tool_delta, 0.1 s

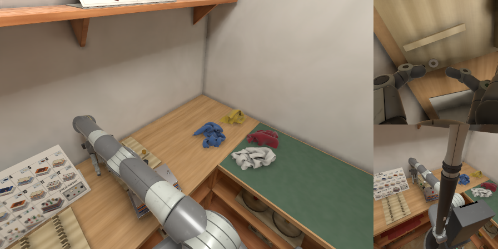R -526 815 611, 1 100 -3, 45 -3 -89, 38, tips 0 -32 158, 30 125 157, 0 30 160, -30 120 161. Base. Head -35 41. Camera 1719, 0 66 75, 100 0 0

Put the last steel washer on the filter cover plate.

R500500508500500500501t500500500i500500499m500500500r500505495
